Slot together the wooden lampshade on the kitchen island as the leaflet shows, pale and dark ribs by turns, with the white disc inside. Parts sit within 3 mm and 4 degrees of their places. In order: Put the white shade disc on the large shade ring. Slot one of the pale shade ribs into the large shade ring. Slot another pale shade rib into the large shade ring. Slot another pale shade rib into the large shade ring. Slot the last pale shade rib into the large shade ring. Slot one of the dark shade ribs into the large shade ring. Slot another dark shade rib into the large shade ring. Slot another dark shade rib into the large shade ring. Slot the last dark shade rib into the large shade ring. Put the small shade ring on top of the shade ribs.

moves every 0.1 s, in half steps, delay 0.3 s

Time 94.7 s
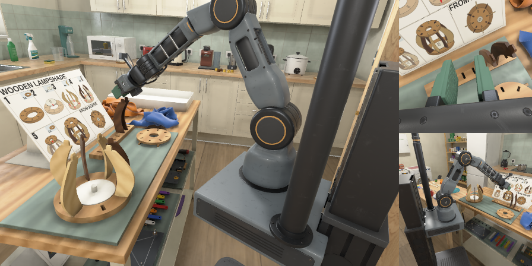C523 R422560475428562533542500591026e519487418

R488538532497482481500
R495558521498492486500
R497560508
R497550503
R500528500
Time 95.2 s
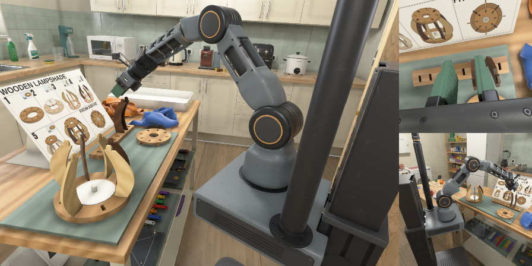C523 R418564485433573511515500599026e512497430

hold
R500500500
hold
R500500500500500500474
hold
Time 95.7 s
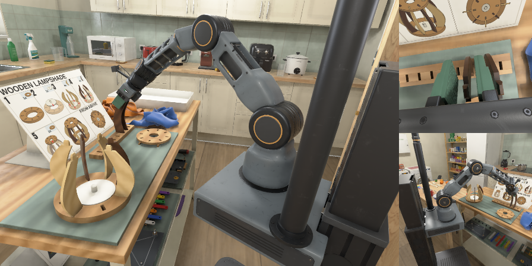C523 R417575486435575509514500599026e509501433

hold
hold
hold
hold
hold
hold
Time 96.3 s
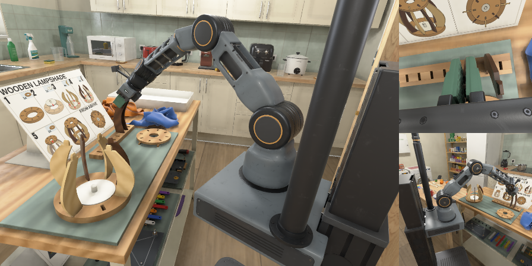C523 R417575486435575509514500599006e509501433

R500470500
R498444494
R492442461500496500500
R485460425500492500500
R480476405499488499500
R478488400499486499500
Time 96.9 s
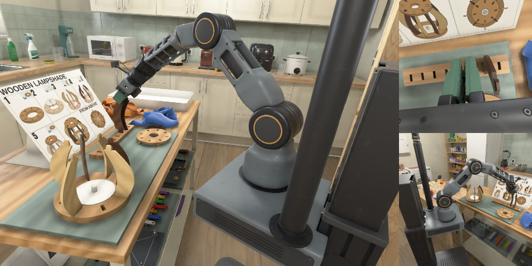C523 R417569486435575509514500599006e510499431

R473492398500486500500
R471492395500486500500
R472488396500486500500
R471488398500486500500
R468484398500484500500
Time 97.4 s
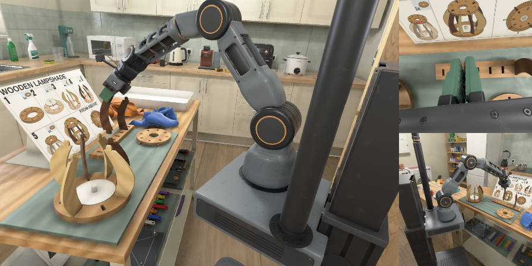C523 R412563462434575503504500600006e512493421

R468482398500484500500
R468478400499484499500
R468478398497484500500
R468478400499484501500
R470478401500484500500
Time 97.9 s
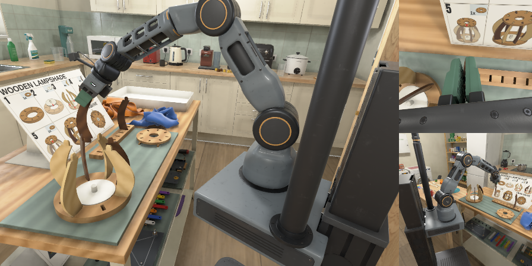C523 R403559434435576494490499600006e510490411

R473476398500482500500
R478478397500480500500
R483482397500478500500
R492490395499476501500
R513504397499474501500
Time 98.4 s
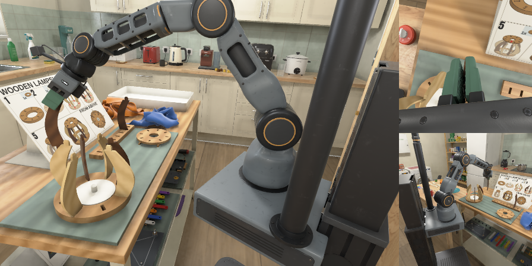C523 R395553406437576484475500597006e507491403

R536516409499472501500
R559532431500474500500
R574546453500476500500
R571552474499482499500
R562550488499486499500
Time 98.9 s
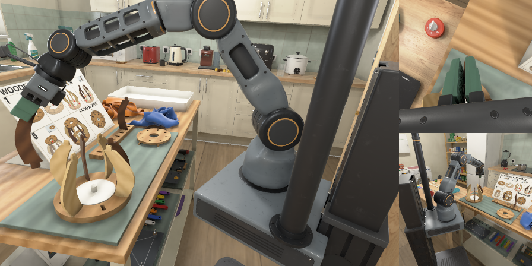C523 R396552379442575470454500589006e507491395

R543550497
R525542501500496500500
R511526501
hold
hold
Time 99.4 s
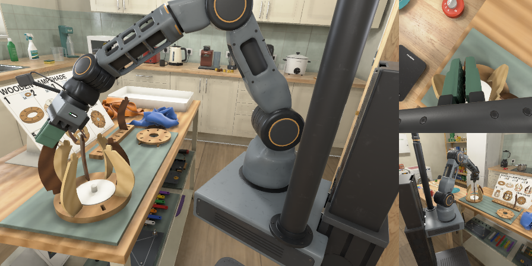C523 R412564372447575461441500581006e513487394

hold
R501502501
R503506500
R503510500500498500500
R503512500
R501512501
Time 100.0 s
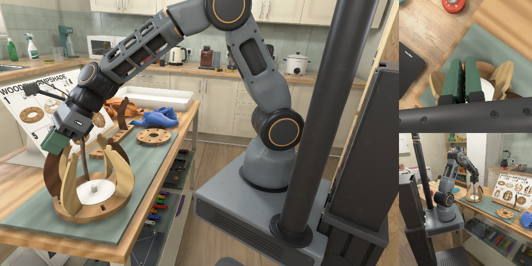C523 R414569372447575461440500580006e513487394

R500510500
R500510500
R501512499
R500512500
R500510500
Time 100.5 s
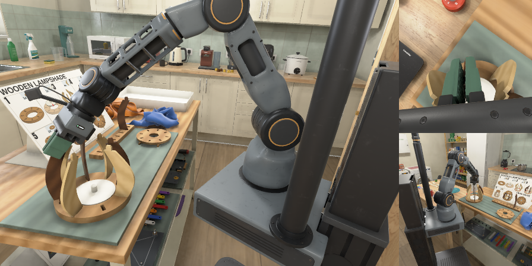C523 R415571372448575460440500580006e512488394

R500510500
R501510501
R500512500
R500512500
R500500500
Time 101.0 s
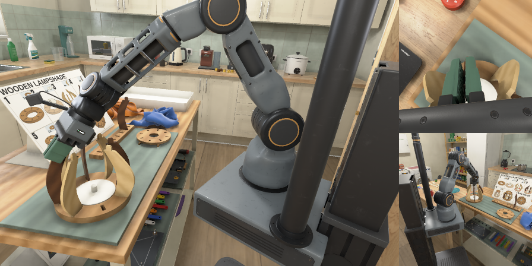C523 R415574372448575460440500580006e510489394

hold
hold
hold
hold
hold
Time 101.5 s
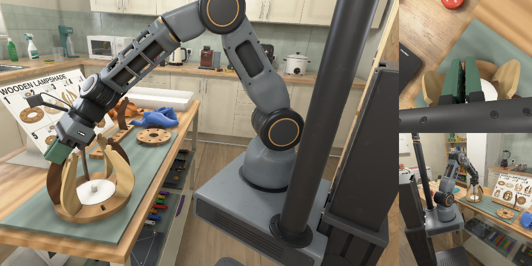C523 R415575372448575460440500580006e510489394

R500500500500500500520
hold
hold
hold
hold
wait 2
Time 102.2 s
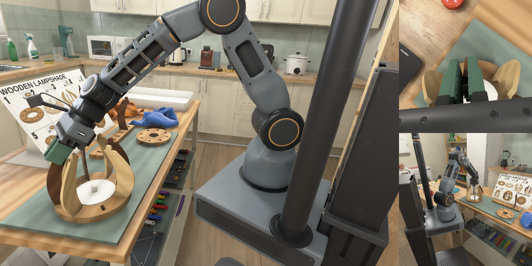C523 R415575372448575460440500580015e510489394

hold
R500472500
R501444504500502500500
R503432527500506500500
R504438555500510500500
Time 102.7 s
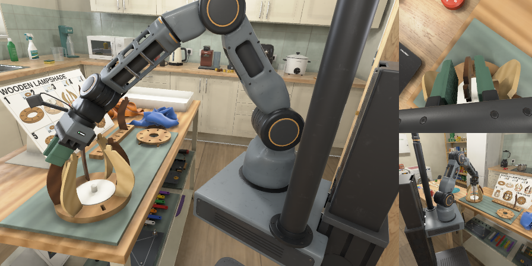C523 R415575372448576460440500580026e510489394

R504460582500516500500
R504480598500518500500
R502492605499520499500
R502494608500520500500
R501496606500520500500
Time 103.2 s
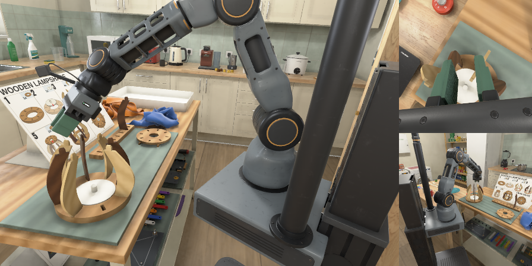C523 R416560385444575466447500585026e518484397

R501496606500518500500
R501498606500518500500
R501498606501518501500
R500498605501520501500
R500498605500520500500
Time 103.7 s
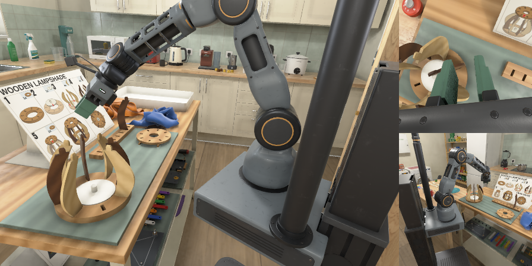C523 R416559414439575475463501593026e519484405

R499498608500518500500
R501500609500518500500
R502500608500520500500
R502500608501520501500
R502500608501520501500
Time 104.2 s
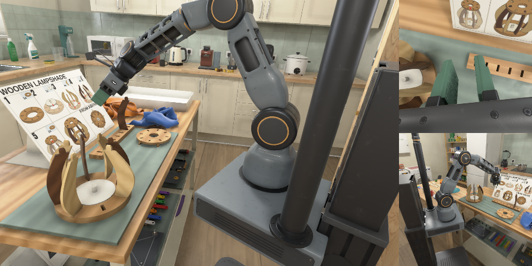C523 R416558443435575486479500598026e518487413

R502502608500520500500
R504506606500520500500
R504510606501522501500
R507516604503522500500
R506524594503520500500
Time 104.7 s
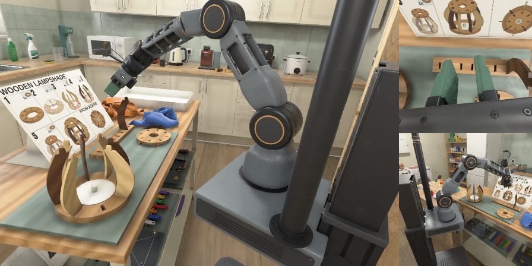C523 R417559472434575498497501600026e514492424

R505542565501514501500
R503560530500508500500
R501560507
R500550500
R500528500
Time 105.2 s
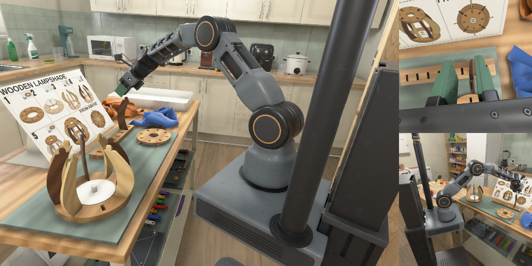C523 R418566495434574509513500599026e511502435

hold
hold
hold
R500500500500500500474
hold
hold
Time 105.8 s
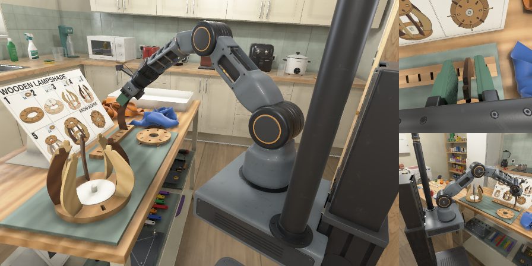C523 R418575495434575510514500599026e509505437

hold
hold
hold
hold
hold
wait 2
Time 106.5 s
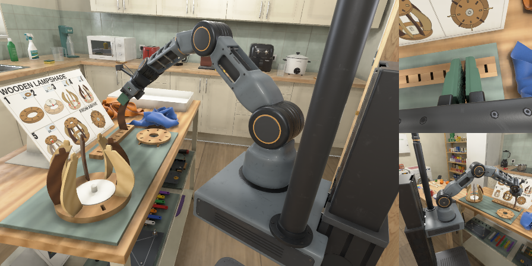C523 R418575495434575509514500599006e509505437

R500470500
R502442493501498501500
R512432468500486503500
R523442439499474501500
R530454420499466499500
R533466411499462499500
R535472407500460500500
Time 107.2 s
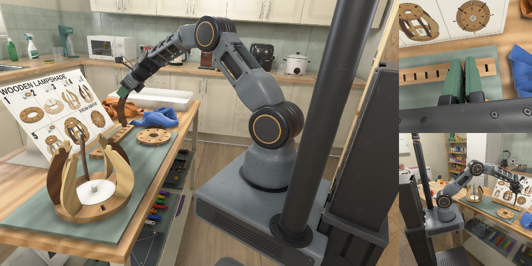C523 R419566492433574507510500599006e511501435

R535472404500460500500
R537470400499460499500
R537470397497460500500
R538470399497462500500
R538468399499462499500
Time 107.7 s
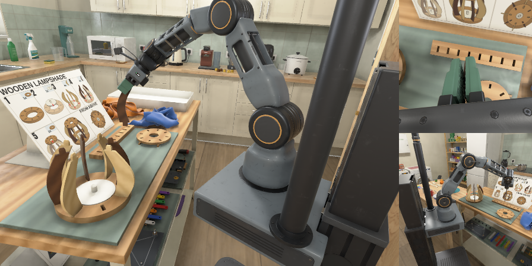C523 R428556469435574485477499597006e521489425

R537466400500462500500
R537466400500462500500
R538466399499462499500
R536466399499462499500
R536468399497460500500
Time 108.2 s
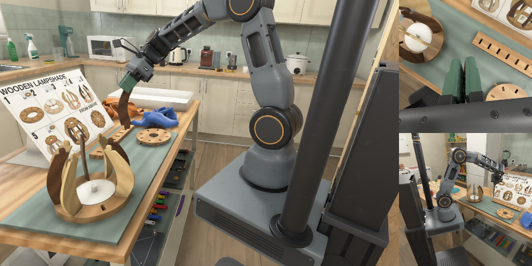C523 R437548445443574466448500586006e530481413

R534470400497460500500
R533472401500460500500
R531474405500462500500
R528478408499462499500
R525482414499460499500
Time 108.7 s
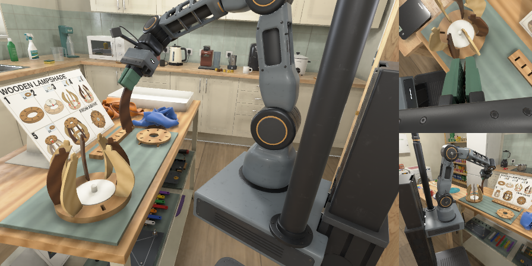C523 R448539415460574446420500560006e539477404

R520488418500460500500
R517492420500462500500
R513498427497462500500
R507506435497462500500
R500516443499462499500
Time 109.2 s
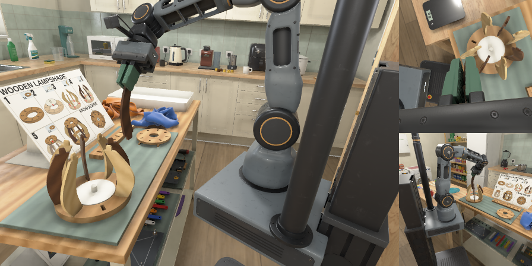C523 R455533391481575436404500528006e543476399

R497524449500462500500
R490532458500462500500
R485540465500462500500
R480550472499462499500
R474558477499462501500
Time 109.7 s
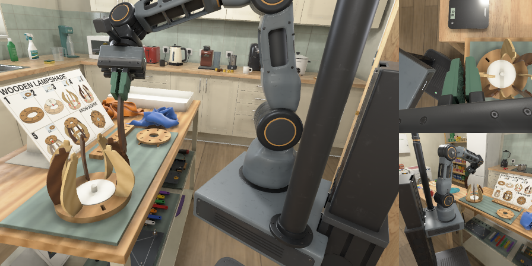C523 R457536374504575434400500493006e535478398

R468568485499462501500
R465574491500464500500
R466574498500468500500
R469568501500474500500
R479560503500482500500
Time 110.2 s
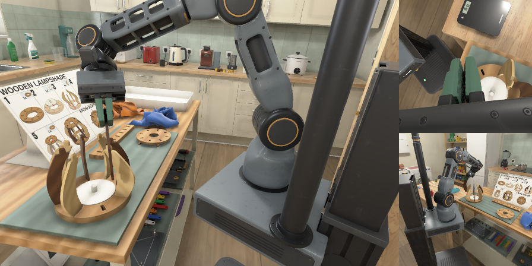C523 R451550367527574439409500459006e516485396

R487548503500490500500
R494528502
hold
hold
hold
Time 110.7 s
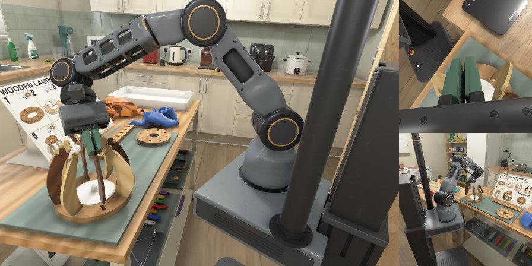C523 R443567367541574446420500440006e501496395

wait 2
R501504501
R500508503
R500512503
R500512503
R501512501
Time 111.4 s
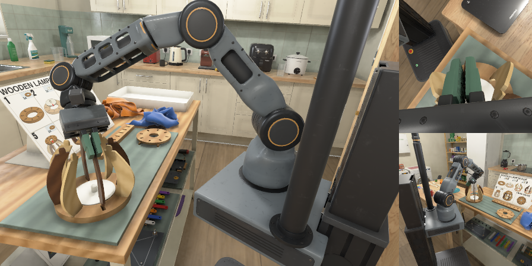C523 R443569367540574447420500440006e500497395

R500510500
R500510500
R500510500
R500512500
R500512500
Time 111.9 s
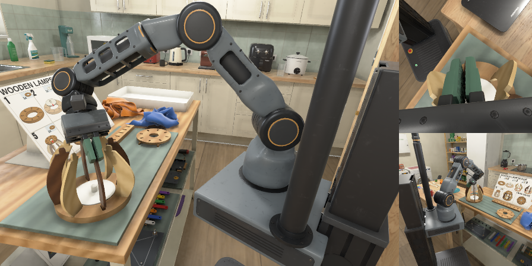C523 R443572368540574446420500440006e499498395

R500512500
R501510501
R501510501
R500512500
R500500500
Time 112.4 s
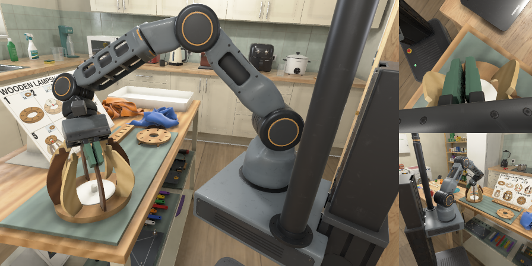C523 R443575368540574446420500440006e498499395

hold
hold
hold
hold
hold
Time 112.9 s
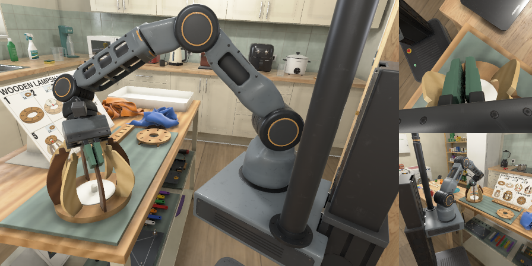C523 R443575368540574446420500440006e498499395

R500500500500500500520
hold
hold
hold
hold
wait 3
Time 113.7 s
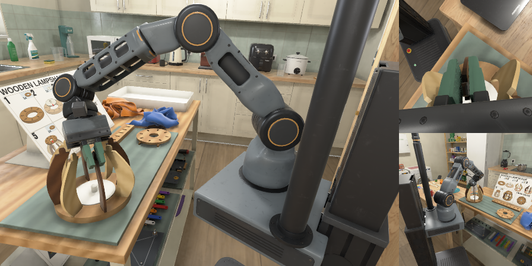C523 R443575368540574446420500440017e498499395

hold
hold
R500470500
R500442506
R501432528503500503500
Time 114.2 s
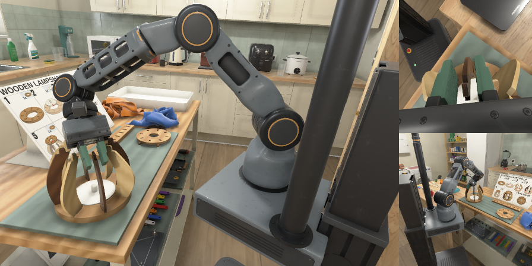C523 R443575368540574446420500440026e498499395

R501440555508500506500
R499460584511502509500
R501484601514502509540
R499504608515502511540
R498514606516502512540
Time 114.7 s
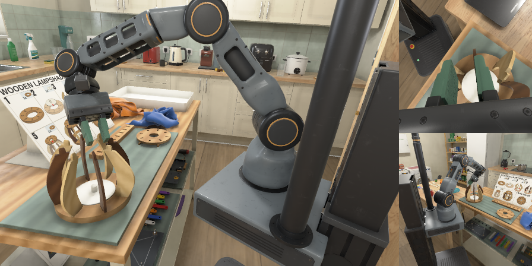C523 R443561376537578449420500440026e503494397

R497522607518502511540
R498530609519502512540
R497536605519502512538
R497540602520502514500
R495546603520502514500
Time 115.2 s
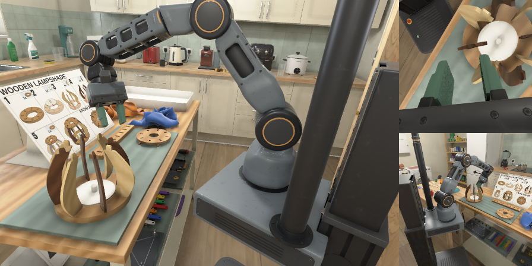C523 R443564405528588460418500442042e506492406

R497548602520502514500
R500550599519502512500
R501550598518502511500
R503550599518504511500
R504550598518504511500
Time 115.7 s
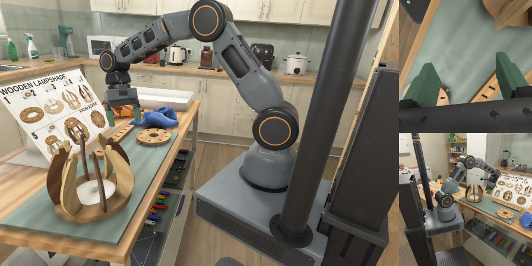C523 R442575432516596476417499444076e506494414

R506550597518502511500
R507550598515502511500
R509550594514502509500
R509548586512502508500
R507546571511500506500
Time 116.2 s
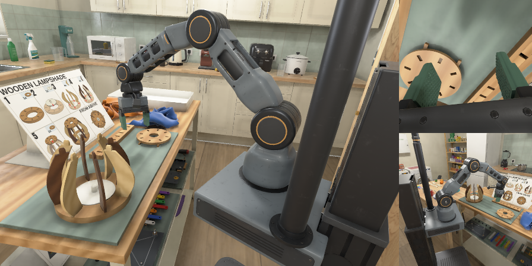C523 R443587456507599489416500446076e505499424

R505546554508500506500
R503544530505500503500
R502540511
R501524501
R500508500
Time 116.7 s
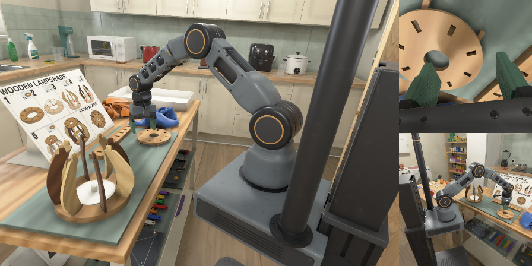C523 R445600478500600499415499447076e504507434

hold
hold
R500502500
R501508499
R503512500
R501512501
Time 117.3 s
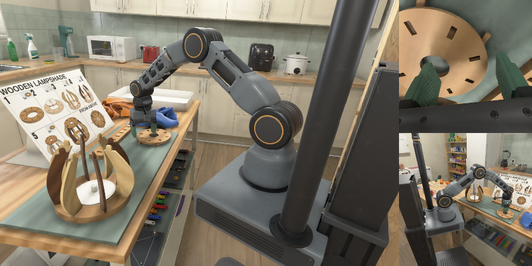C523 R445605479500600500415500447076e502510435

R500510500
R500510500
R500512500
R500512500
R500510500
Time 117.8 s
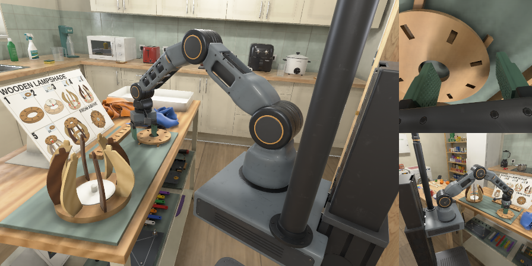C523 R446607479500600500415500447076e502511436

R500508500
hold
R500500500
hold
R500500500500500500460
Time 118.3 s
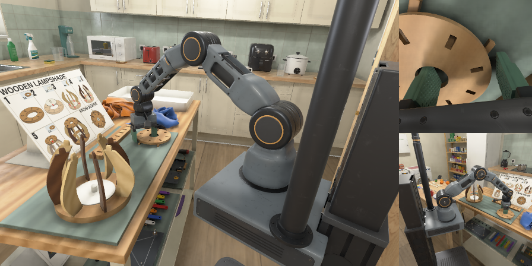C523 R446610479500600500415500447076e501512436

R500500500500500500460
R500500500500500500460
R500500500500500500460
R500500500500500500460
R500500500500500500490
R500500500500500500460
R500500500500500500490
